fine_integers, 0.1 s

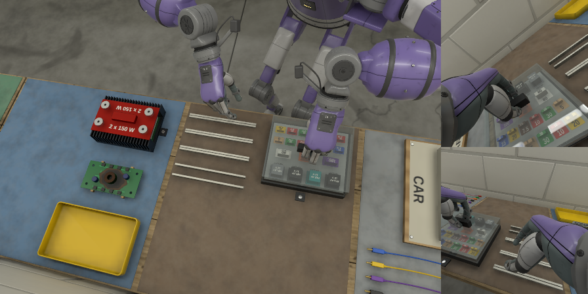R 476 12 109, -13 45 -88, 95 31 2, 23, tips 15 20 125, 15 73 125, 6 43 74, -10 40 66. L 474 225 82, 2 1 -100, -95 -31 -2, 10, tips 14 -34 124, 23 -60 125, 6 -59 124, -10 -43 56. Base. Camera 800 255 827, -27 -28 -92, -54 84 -9
47594,1239,10888,-15939,-22113,-4141,2283,1505,2044,12460,1487,7330,12517,639,4324,7364,-997,4011,6591,47435,22466,8189,-25277,18376,-196,1037,1442,-3407,12400,2303,-5974,12459,564,-5914,12449,-987,-4305,5587,0,0,0

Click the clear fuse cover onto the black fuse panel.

47773,1324,10797,-15939,-22104,-4122,2278,1521,2033,12461,1484,7267,12513,636,4336,7387,-1022,4018,6560,47272,22514,7489,-25349,18438,40,0,1652,-5339,11740,2198,-5187,12214,540,-5079,12151,-986,-4313,5590,-14,-6,-3
